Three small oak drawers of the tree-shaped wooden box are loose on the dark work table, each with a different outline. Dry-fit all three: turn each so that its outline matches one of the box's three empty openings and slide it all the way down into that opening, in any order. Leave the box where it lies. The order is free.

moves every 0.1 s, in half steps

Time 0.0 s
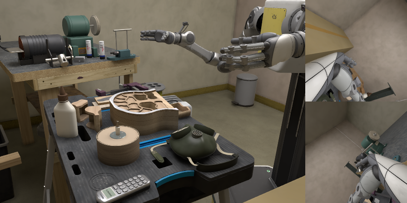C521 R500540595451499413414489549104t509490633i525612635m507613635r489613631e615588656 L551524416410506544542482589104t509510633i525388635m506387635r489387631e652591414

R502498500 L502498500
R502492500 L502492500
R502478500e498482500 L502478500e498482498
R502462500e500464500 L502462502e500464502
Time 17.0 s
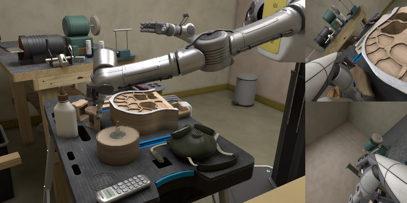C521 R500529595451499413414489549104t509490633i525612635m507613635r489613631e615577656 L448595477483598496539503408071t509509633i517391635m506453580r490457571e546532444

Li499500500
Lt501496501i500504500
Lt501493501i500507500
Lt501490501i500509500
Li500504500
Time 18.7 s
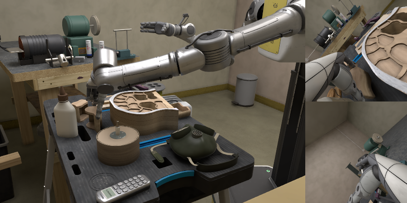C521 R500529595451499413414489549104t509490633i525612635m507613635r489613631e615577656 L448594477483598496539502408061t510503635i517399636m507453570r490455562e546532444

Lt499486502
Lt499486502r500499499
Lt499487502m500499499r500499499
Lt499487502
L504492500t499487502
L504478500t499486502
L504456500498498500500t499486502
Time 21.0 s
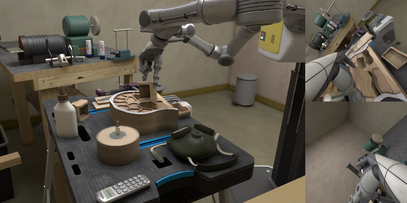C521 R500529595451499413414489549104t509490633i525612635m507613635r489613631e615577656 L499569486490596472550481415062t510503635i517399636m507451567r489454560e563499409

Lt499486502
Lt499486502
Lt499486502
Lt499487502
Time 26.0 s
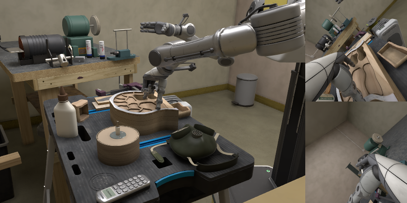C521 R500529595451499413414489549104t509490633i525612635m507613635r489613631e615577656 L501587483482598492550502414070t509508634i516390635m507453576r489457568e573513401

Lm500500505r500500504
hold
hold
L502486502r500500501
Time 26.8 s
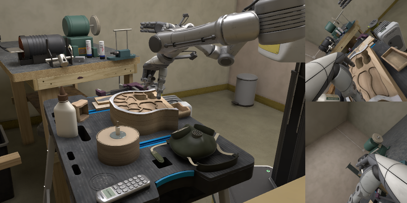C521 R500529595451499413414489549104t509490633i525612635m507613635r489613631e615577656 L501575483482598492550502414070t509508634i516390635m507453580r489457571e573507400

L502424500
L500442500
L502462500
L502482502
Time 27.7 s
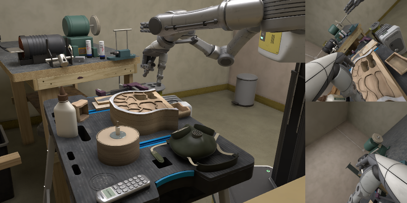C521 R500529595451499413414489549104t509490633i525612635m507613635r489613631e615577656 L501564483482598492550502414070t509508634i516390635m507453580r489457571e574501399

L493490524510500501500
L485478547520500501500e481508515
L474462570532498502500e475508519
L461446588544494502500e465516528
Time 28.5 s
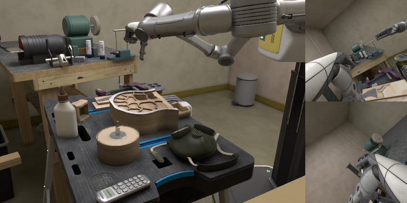C521 R500529595451499413414489549104t509490633i525612635m507613635r489613631e615577656 L480539519478585548560551438070t509508634i516390635m507453580r489457571e562505411

L380392575572458500500
L364402549570446496500
L359420528566440490500e446530583
L356450504559432485500e453532587
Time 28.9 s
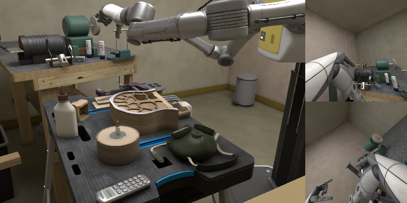C521 R500529595451499413414489549104t509490633i525612635m507613635r489613631e615577656 L450520529459558570577563493070t509508634i516390635m507453580r489457571e551509426

L363488483549426477500e453532595
L380524470538424470500e459528596
L404558465530424462500e465524598
L432584464520428457500
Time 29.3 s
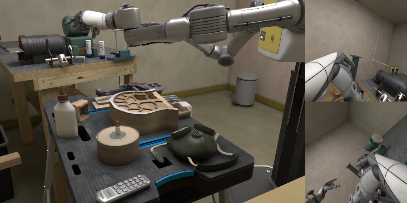C521 R500529596451499413414489549104t509490633i525612635m507613635r489613631e615577656 L425527523438553558578538549070t509508634i516390635m507453580r489457571e542514444

L462600468511434453500
L493606476505440452500
L515606483501448450500e487508585
L532596490497458452500e490506577
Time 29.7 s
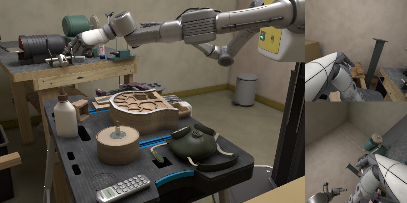C521 R500529596451499413414489549104t509490633i525612635m507613635r489613631e615577656 L424550518442573536562510578070t509508634i516390635m507453580r489457571e539516461

L540580496496466458500e492504569
L540564502496474464500e495502560
L534546502496482472500e499504548
L526528501497488482500e500502534
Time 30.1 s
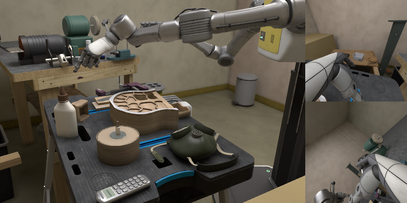C521 R500529596451499413414489549104t509490633i525612635m507613635r489613631e615577656 L432563518455585526549499587070t509508634i516390635m507453580r489457571e538517470

L516512497497494490500
hold
L504498498
hold
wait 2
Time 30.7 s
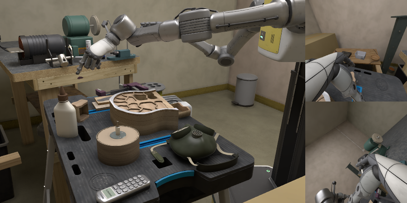C521 R500529596451499413414489549104t509490633i525612635m507613635r489613631e615577656 L433564518457587525548499588070t509508634i516390635m507453580r489457571e537517472

hold
L504496496
hold
hold
L502500496i500501500
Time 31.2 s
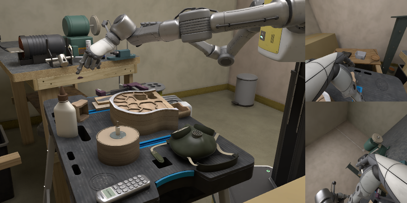C521 R500529596451499413414489549104t509490633i525612635m507613635r489613631e615577656 L433564518457587525548499588070t509508634i516390635m507453580r489457571e537517472

L501504488t501496500i500505500
L499512476t501493500i500506500
L496524460t501496500i500506500
L495536446t501496500i500505500
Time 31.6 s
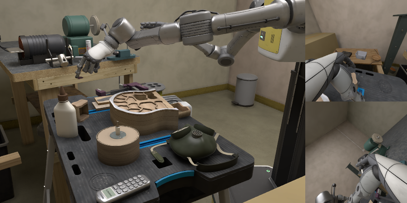C521 R500529596451499413414489549104t509490633i525612635m507613635r489613631e615577656 L432568512457587524548499588061t510502634i516398635m507453580r489457571e538519469

L493546436t500499500i500502500
L490552432t500493501i500507501m500500499r500500499
L491552440t500499500i500501500m499500500r501500500e509526483
L493548454502502502500i500501500e504524492
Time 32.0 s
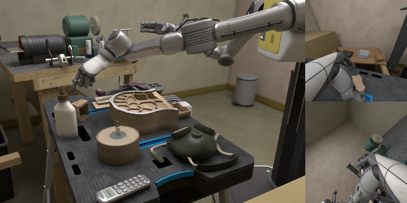C521 R500529595451499413414489549104t509490633i525612635m507613635r489613631e615577656 L429579499457587525548499588055t511499634i516402636m507453580r490457571e540524463

L494536472t500496500i500504500m500500499r500500499
L497526486500500500500t500499500i500498500m500500501r499500500
L500512496
Li500496500m500500501r500500501
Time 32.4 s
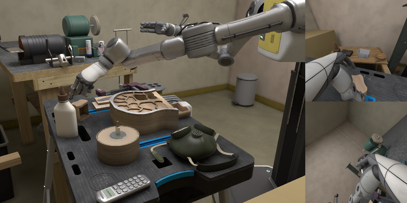C521 R500529596451499413414489549104t509490633i525612635m507613635r489613631e615577656 L428584497457587525548498588055t511498634i516400636m506453580r489457571e540527463

hold
hold
L502508498
L498520500
L496534504
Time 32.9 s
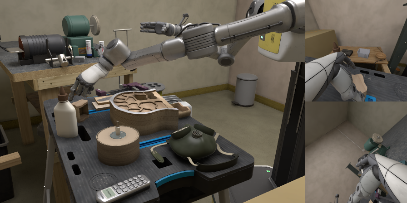C521 R500529596451499413414489549104t509490633i525612635m507613635r489613631e615577656 L428587497457587525548498588055t511498634i516400636m507453580r489457572e540529465

L494540504i500501500
L496536502t500501500i499500500
L500522500t500496500i500505500m500500499r500500499
L502510498t500500499i500501500m500500499r500500499
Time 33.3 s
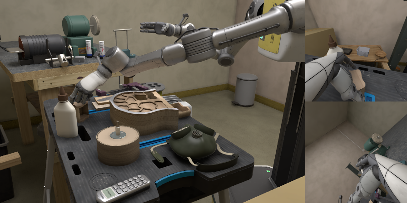C521 R500529596451499413414489549104t509490633i525612635m507613635r489613631e615577656 L426594498457587525548498588054t511498634i516401636m507453580r489457571e541533472

Li500499500m501500500r500499500
Lt500495500i500506500m500500499r500500499
Lt500498501i500501500m500500501r500500501
Lt501495501i500503500
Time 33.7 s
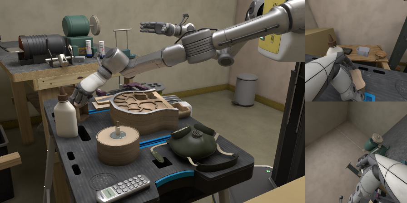C521 R500529596451499413414489549104t509490633i525612635m507613635r489613631e615577656 L426595498457587525548499588050t511495634i516405636m507453579r489456571e541534473

Lt501494500i500504500m500500501r500500501
Lt501491500i500508500
Lt501491500i500510500
Lt499501500i500500499
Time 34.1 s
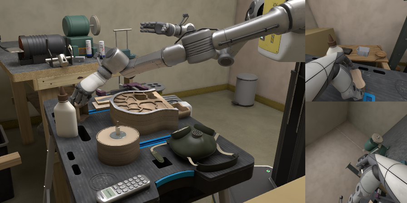C521 R500529596451499413414489549104t509490633i525612635m507613635r489613631e615577656 L426595498457587525548499588040t512488634i516410636m507453580r489457572e541534473

Lt500495500i501505500m500500498r500500498
Lt500489499i501511499m500500496r500500497
Lt500485498i501514499r500500497
Lt501484498i501515499m500500497r500500497
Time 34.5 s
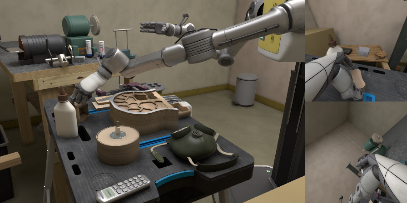C521 R500529596451499413414489549104t509490633i525612635m507613635r489613631e615577656 L426595498457587525548499588039t512487634i516411635m507453577r489456569e541534473

Lt501484498i501516498m500500497r500500497
Lt500484498m500500497r500500497
Lt500485498m500500497r500500497
L504494498t501484499i501516499m500500497r500499497
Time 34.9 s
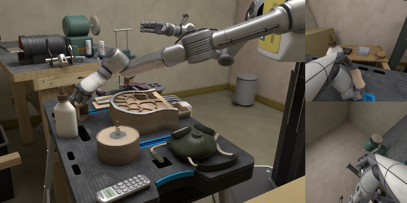C521 R500529596451499413414489549104t509490633i525612635m507613635r489613631e615577656 L426595498457587525548499588039t512488634i516411635m507453573r489456565e541534473

L504482498500502500500t501484499m500500497r500499497
L504470498502506502500t501484499m500500497r500499497
L504462496502516502500t501484498m500500497r500499498
L504460496502526502500t501484498m500499498r500499498e497474446
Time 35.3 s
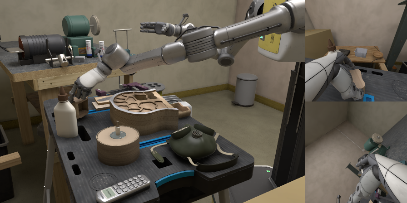C521 R500529596451499413414489549104t509490633i525612635m507613635r489613631e615577656 L426589498458586529555499584039t512487634i516411636m507453569r489455561e541531467

L502454494504534504500t501484498m500499498r500498499e499470438
L502452494504538504500t500484498m500499499e503470440
L502452494504540502500t500484498
L502452496504540502500t500484498
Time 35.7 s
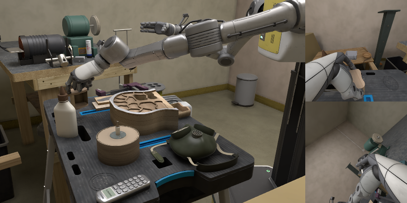C521 R500529596451499413414489549104t509490633i525612635m507613635r489613631e615577656 L426579498466585541575498566040t512487634i516411636m507452568r489453560e541524453

L504450496506538504500t500484498
L510452495506538504500t500484498
L518454495504540504500t500484498
L526460497504540504500t500484498
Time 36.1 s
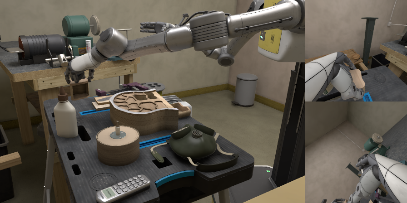C521 R500529595451499413414489549104t509490633i525612635m507613635r489613631e615577656 L428570498477582552591499542040t512487634i516411636m507452568r489453560e543518443

L534470498504538504500t500484498e510466461
L540480500504538502500t500484498
L544488500504538502500t500484498
L546494499504540502500t500484498
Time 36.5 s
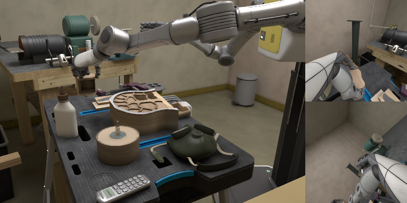C521 R500529595451499413414489549104t509490633i525612635m507613635r489613631e615577656 L437567498491581558599500515040t512487634i516411636m507452568r489453560e546512434

L548498499504540502500t500484498
L548498501504538502500t500484498
L548500503504538502500t500484498
L546500503504540502500t500484498
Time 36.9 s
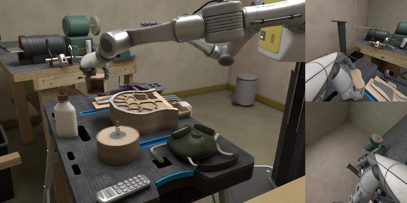C521 R500529595451499413414489549104t509490633i525612635m507613635r489613631e615577656 L447566499506579561599503488040t512487634i516411636m507452568r489453560e549511429

L546498503504540504500t500484498
L548498503504540504500t500484498
L548498503504540502500t500484498
L548498503504540502500t500484498
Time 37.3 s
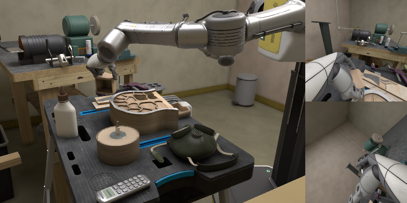C521 R500529595451499413414489549104t509490633i525612635m507613635r489613631e615577656 L456566500520578559592506460040t512487634i516411636m507452568r489453560e551518427

L548500505504540502500t500484498
L546500505504540502500t500484498
L546500505504540500500t500484498
L548500503504540500500t500484498
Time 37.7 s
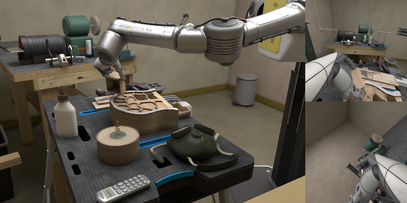C521 R500529595451499413414489549104t509490633i525612635m507613635r489613631e615577656 L466566501535577553577509437040t512487634i516411636m507452568r489453560e550522430

L548500505504540502500t500484498
L548498505504540502500t500484498e484502531
L548498507502540502500t500484498
L548500507502540502500t500484498
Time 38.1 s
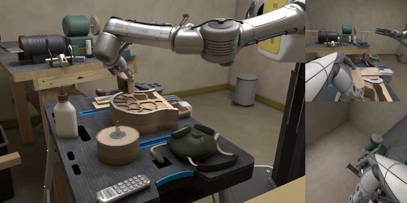C521 R500529595451499413414489549104t509490633i525612635m507613635r489613631e615578656 L476566501546577543556513418040t512487634i516411636m507452568r489453560e548523433

L548502505504540502500t500484498
L546506505504540502500t500484498
L542510506502536500500t500484498
L536512506502532500500t500484498
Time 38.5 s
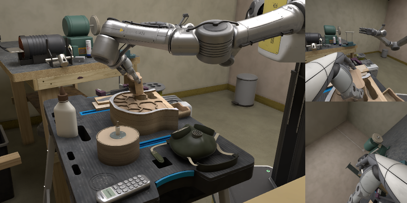C521 R500529595451499413414489549104t509490633i525612635m507613635r489613631e615577656 L485568502555577532532516407040t512487634i516411636m507452568r489453560e546525439

L528516502502524500500t500484498
L518516501500514500500t500484498
L510510499500506500500t500484498
Lt500484498
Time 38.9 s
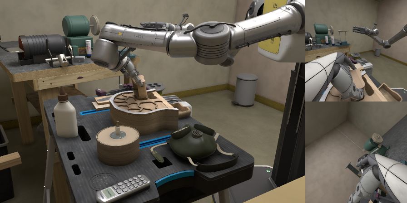C521 R500529595451499413414489549104t509490633i525612635m507613635r489613631e615577656 L488571502558577527523517404040t512487634i516411636m507452568r489453560e545526443

Lt500484498
Lt500484498
Lt500484498
Lt500484498
L504500498t500484498
L504502498500500498500t500484498
L504502498t500484498
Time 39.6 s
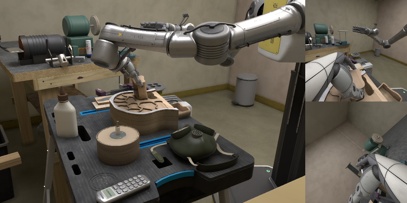C521 R500529595451499413414489549104t509490633i525612635m507613635r489613631e615577656 L488572502558577527523516404040t512487634i516411636m507452568r489453560e545526443

L504502500t500484498
L504504498t500484499
L502506498t500484499
L500506498t500484498
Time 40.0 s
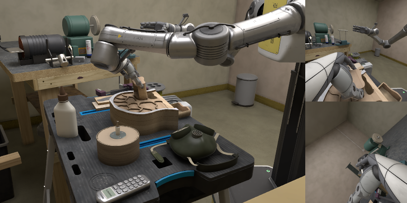C521 R500529595451499413414489549104t509490633i525612635m507613635r489613631e615577656 L488573502558576527523516404040t512487634i516411636m507452568r489453560e545527444

L498504496t500484498
L498502494t500484498
L502500496t500484498
L504502500496498504500t500484498
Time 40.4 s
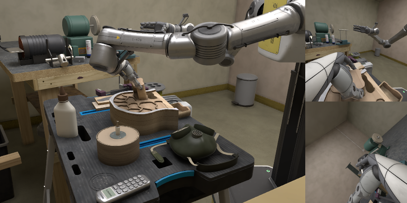C521 R500529596451499413414489549104t509490633i525612635m507613635r489613631e615577656 L487574502559576527523516404040t512487634i516411636m507452568r489453560e544527446

L508504502492498506500t500484498
L510506503490500507500t500484498e500492492
L508506506488500507500t500485498
L509508510484500509500t500485499
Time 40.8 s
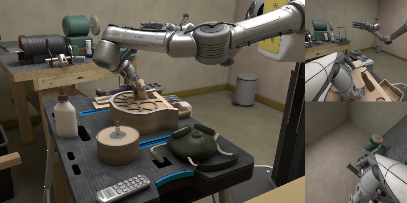C521 R500529596451499413414489549104t509490633i525612635m507613635r489613631e615577656 L488575503555581522523511403039t513487634i517411636m507452568r489453560e545526442

L511508509484500509500t500485499
L513506509486500509500t500485499
L513506511486500509500t500485498
L511504509488500507500t500485498
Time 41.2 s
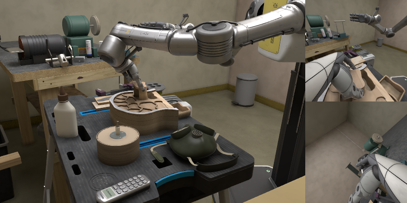C521 R500529595451499413414489549104t509490633i525612635m507613635r489613631e615577656 L489578505550586513523502403040t512487634i516411636m507452568r489453560e547525439

Lt500484498
Lt500484498
Lt500484498
Lt500485498
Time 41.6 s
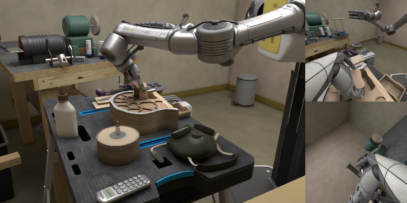C521 R500529595451499413414489549104t509490633i525612635m507613635r489613631e615577656 L490578505549587511523499403039t512487634i516411636m507452568r489453560e547525438

Lt500485498
Lt500485498
Lt500484499
L502498500t500484499
Lt500484499
Lt500484498
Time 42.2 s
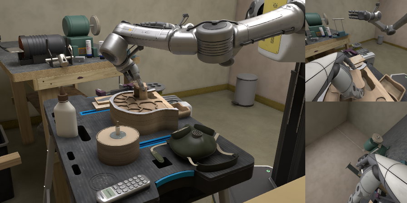C521 R500529595451499413414489549104t509490633i525612635m507613635r489613631e615577656 L490578505549587511523500403040t512487634i516411636m507452568r489453560e547525438

Lt500484498
L504498500t500484498
L504504500500500502500t500484498
L504512500t500484498
L502520500498500502500t500485498
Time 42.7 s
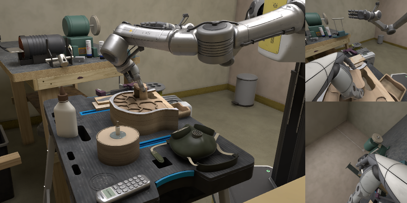C521 R500529595451499413414489549104t509490633i525612635m507613635r489613631e615577656 L490579506548587511523500403039t512487634i516411636m507452568r489453560e547525438

L502528500t500485498
L502532498t500484498
L502532498t500484498
L504522500t500484498
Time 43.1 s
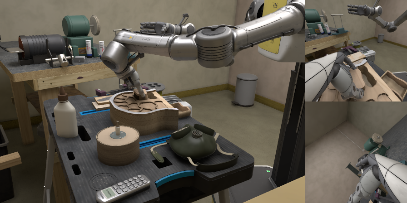C521 R500529595451499413414489549104t509490633i525612635m507613635r489613631e615577656 L489586506548587510523499403040t512487634i516411636m507452568r489453560e547529440

L504514500t500488499i501512499
Lt500496500i500504500
L502502498t500501500i500499500
hold
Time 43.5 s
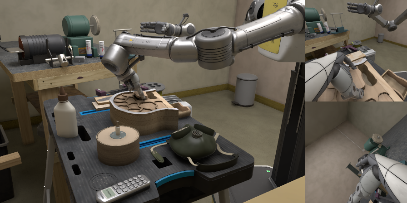C521 R500529596451499413414489549104t509490633i525612635m507613635r489613631e615577656 L490588506548587510523499403041t512487634i516409636m507452568r489453560e547530441

Lt500501500
Lt500502500i500499500
Lt499504500i500497500
Lt499508500i500494500m500501504r500501503
